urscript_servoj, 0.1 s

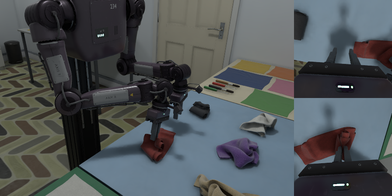R joints 14 5 -52 92 5 -109 42, 393 -16 842, 3 -29 -96, 2 -96 29, 7. L joints -12 1 -7 114 -3 -102 19, 384 186 856, 0 1 -100, 17 -99 -1, 40. Torso joints 806. Base. Camera 853 -688 1425, -53 72 -45, 80 60 2
servoj([0.2486, 0.0799, -0.9047, 1.5991, 0.0919, -1.8991, 0.7402]) # right
rq_move(239) # right
servoj([-0.2053, 0.0200, -0.1137, 1.9927, -0.0449, -1.7853, 0.3323]) # left
rq_move(163) # left
set_torso([0.806])
set_base([0.000, 0.000, 0.0000])

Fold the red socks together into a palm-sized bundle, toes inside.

servoj([0.2953, 0.0370, -0.9730, 1.4944, 0.0795, -1.8912, 0.7660]) # right
rq_move(238) # right
servoj([-0.2053, 0.0107, -0.1051, 1.9925, -0.0463, -1.7878, 0.3200]) # left
set_base([0.000, 0.000, 0.0001])
